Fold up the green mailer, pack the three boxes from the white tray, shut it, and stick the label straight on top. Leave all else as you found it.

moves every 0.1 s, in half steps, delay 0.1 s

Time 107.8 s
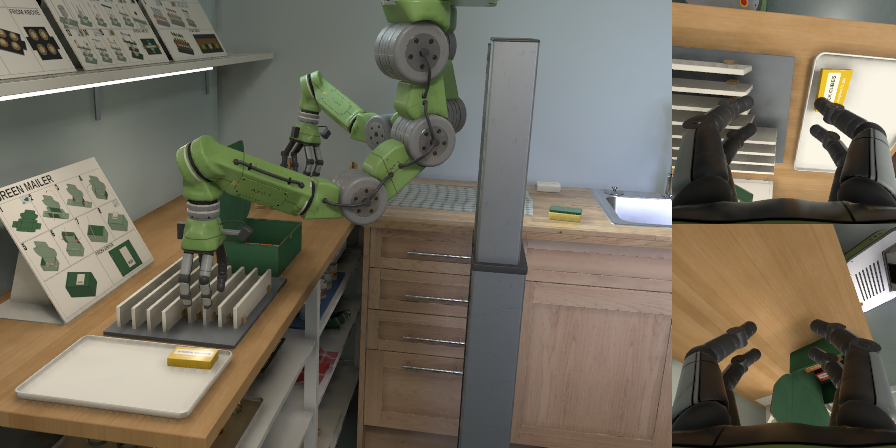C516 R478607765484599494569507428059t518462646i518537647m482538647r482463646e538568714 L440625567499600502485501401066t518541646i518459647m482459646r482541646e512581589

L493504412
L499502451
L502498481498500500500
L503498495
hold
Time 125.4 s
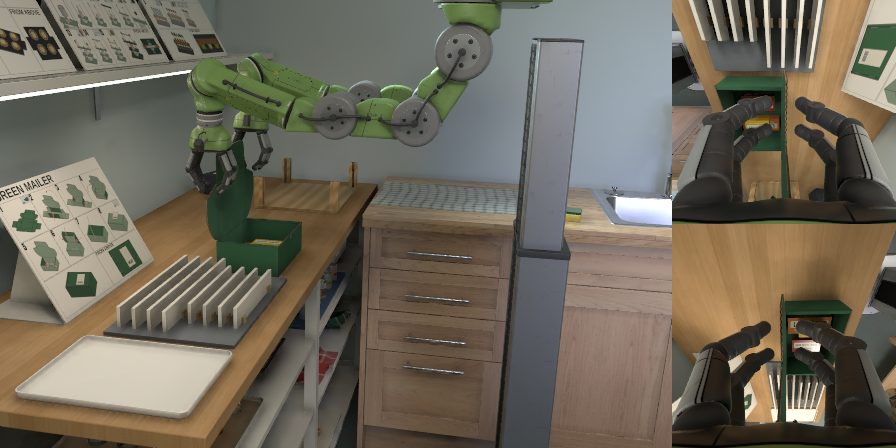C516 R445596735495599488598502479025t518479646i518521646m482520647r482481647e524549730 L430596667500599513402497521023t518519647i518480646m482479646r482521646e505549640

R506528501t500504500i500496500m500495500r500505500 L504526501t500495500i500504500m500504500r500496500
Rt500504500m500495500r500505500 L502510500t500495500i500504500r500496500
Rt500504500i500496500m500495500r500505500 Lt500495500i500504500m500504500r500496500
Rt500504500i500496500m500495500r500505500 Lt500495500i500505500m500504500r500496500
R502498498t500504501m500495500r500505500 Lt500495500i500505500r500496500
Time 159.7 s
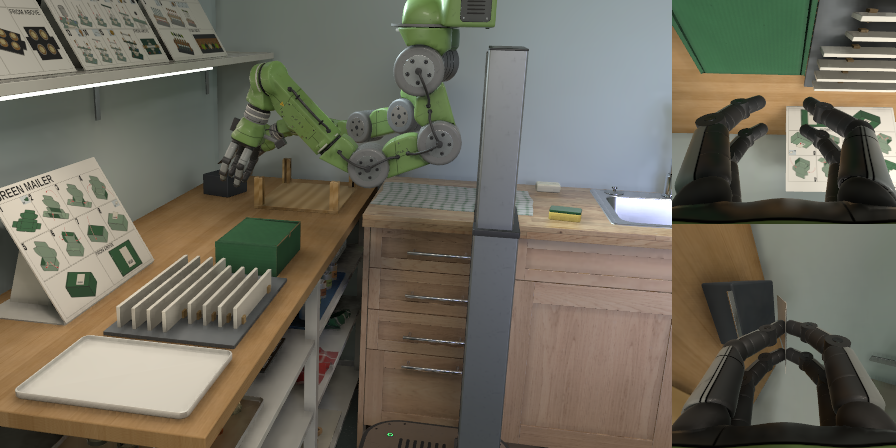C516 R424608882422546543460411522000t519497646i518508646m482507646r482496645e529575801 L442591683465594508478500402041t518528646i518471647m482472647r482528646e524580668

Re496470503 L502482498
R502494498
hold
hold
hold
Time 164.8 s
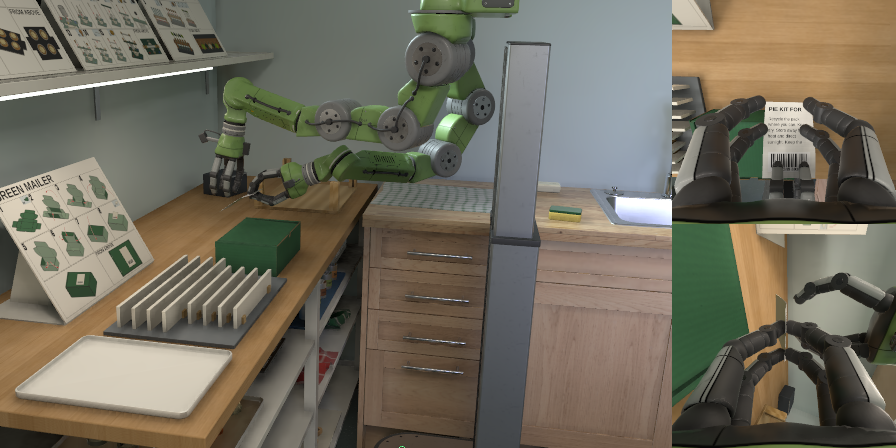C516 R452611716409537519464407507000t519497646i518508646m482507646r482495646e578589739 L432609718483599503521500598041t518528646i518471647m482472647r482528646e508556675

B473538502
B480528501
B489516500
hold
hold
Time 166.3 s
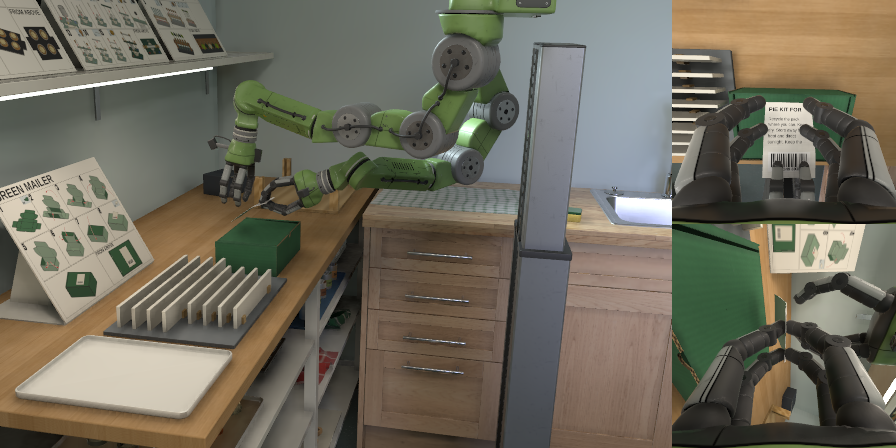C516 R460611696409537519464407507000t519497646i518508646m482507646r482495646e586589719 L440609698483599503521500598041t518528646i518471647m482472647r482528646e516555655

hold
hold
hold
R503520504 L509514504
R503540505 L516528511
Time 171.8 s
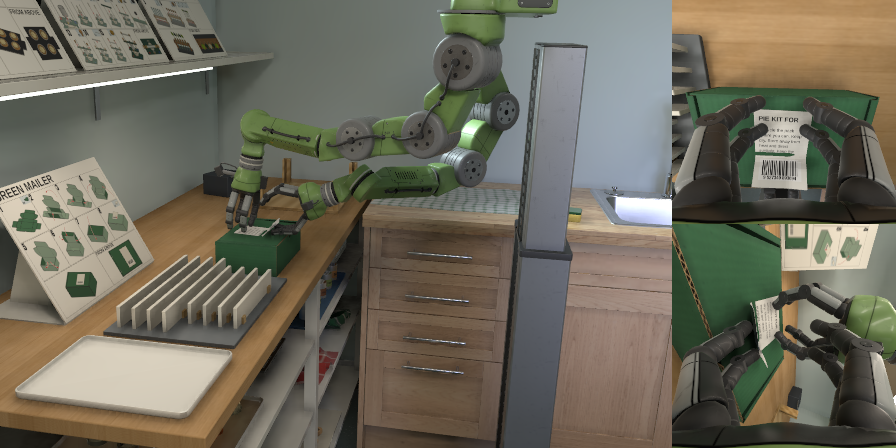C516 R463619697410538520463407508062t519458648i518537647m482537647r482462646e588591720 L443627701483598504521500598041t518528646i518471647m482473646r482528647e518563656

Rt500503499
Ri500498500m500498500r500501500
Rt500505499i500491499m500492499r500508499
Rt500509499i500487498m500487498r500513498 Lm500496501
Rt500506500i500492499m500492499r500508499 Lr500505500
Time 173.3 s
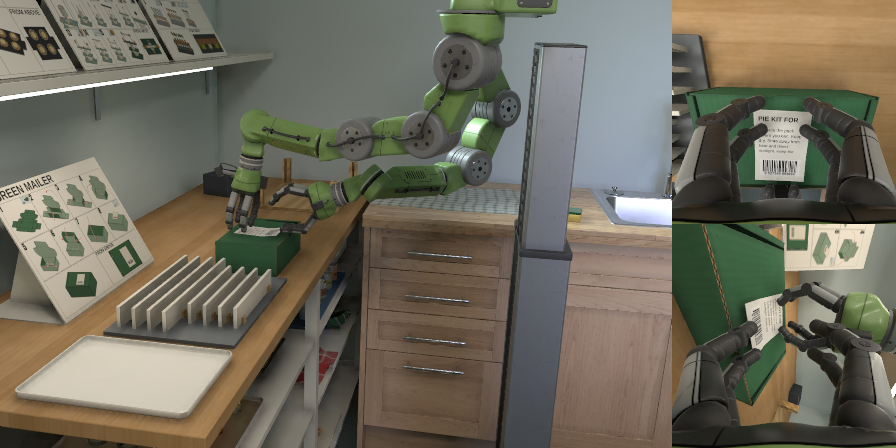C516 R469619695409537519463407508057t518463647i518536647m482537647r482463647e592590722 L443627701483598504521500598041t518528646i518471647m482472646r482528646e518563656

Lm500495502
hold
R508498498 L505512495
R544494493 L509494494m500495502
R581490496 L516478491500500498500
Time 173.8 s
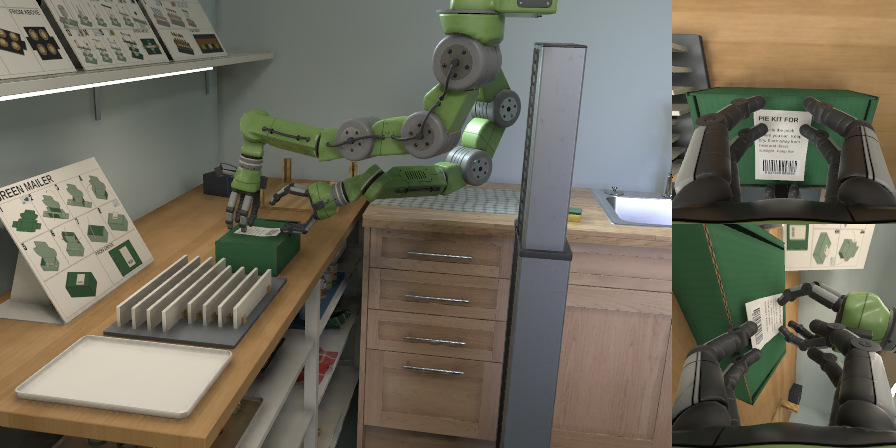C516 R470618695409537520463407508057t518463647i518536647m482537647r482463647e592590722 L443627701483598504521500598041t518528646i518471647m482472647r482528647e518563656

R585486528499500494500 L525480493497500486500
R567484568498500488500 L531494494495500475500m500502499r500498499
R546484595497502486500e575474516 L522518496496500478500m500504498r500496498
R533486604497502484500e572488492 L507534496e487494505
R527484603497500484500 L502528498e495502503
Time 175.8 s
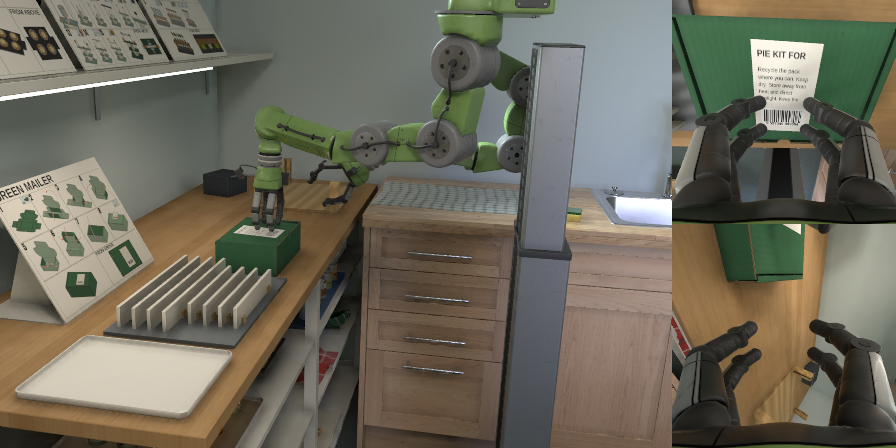C516 R494612736420557517444418512057t518463647i518536647m482537647r482463647e621579715 L462625697496600501521500598040t518528646i518472647m482472646r482528647e527565652

L502526498
L497504496
L498470490
L496434480i500499500
L488426451501500504500
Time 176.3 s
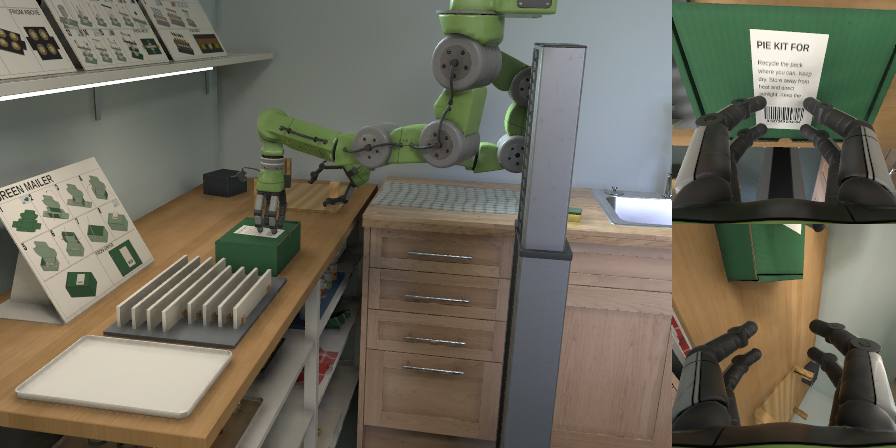C516 R494612736420557517444418512057t518463647i518536647m482537647r482463647e621579715 L462622695497600501521499598040t518528646i518472647m482472646r482528647e528565650

L483448418499500506500
Re492548500 L481466398499500506500
L479472394501500506500
L475476395501500506500
L473478395499500506500
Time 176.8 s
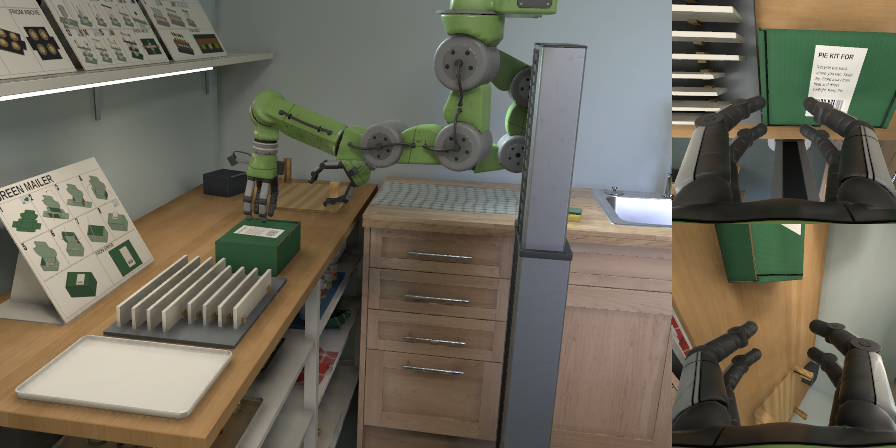C516 R495612736420557517444418512057t518463647i518536647m482537647r482463647e621579715 L457613674491600503521499598041t518528646i518472646m482472646r482528647e531564641

L475478397499500506500
Re492548500 L478478402499500506500
L486482429
L494490462498500502500
L499496486
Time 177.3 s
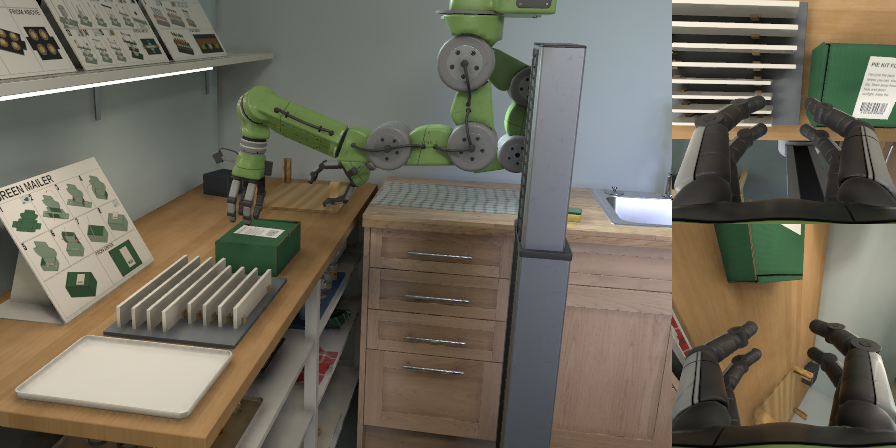C516 R494612736420557517444418512057t518463647i518536647m482537647r482463647e621579715 L451608652487599503521499598041t518528646i518472646m482472646r482528647e532563632

hold
hold
Re492548500
hold
hold
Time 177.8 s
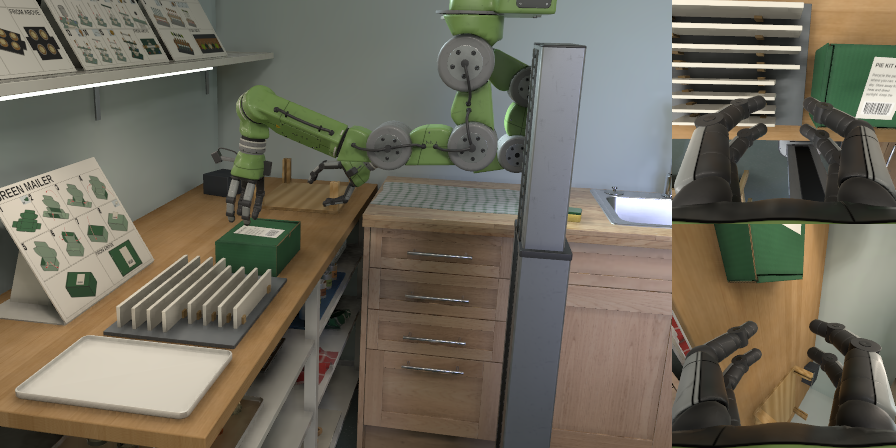C516 R494612736420557517444418512057t518463647i518536647m482537647r482463647e621579715 L450608651486599503521500598041t518528646i518472646m482472646r482528647e532563631

hold
hold
L502498500
hold
hold
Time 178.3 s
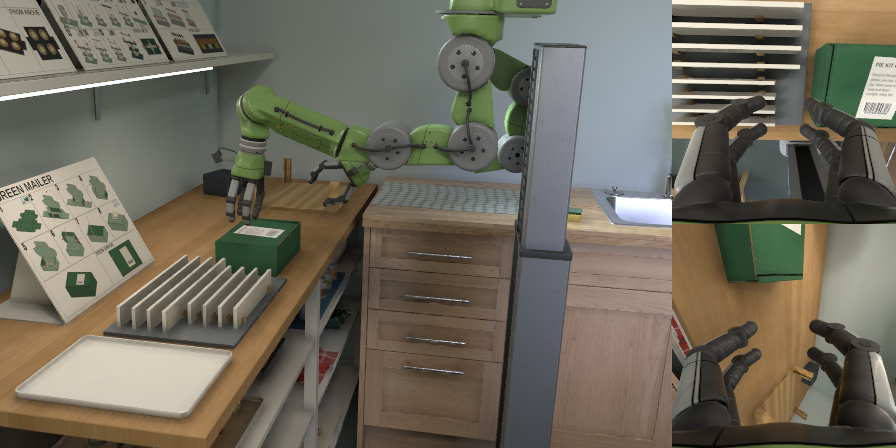C516 R494612736420557517444418512057t518463647i518536647m482537647r482463647e621579715 L451608651486599503521500598041t518528646i518472646m482472646r482528647e532563632

hold
hold
hold
hold
hold
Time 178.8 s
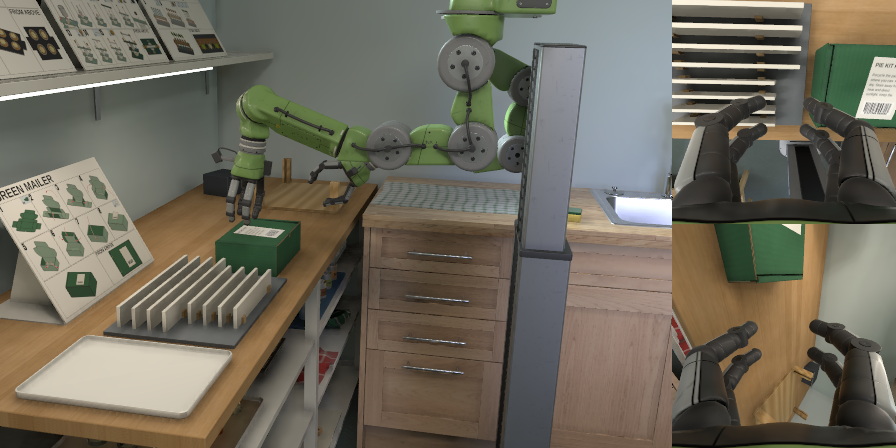C516 R494612736420557517444418512057t518463647i518536647m482537647r482463647e621579715 L450608651486599503521500598041t518528646i518472646m482472646r482528647e532563631

done
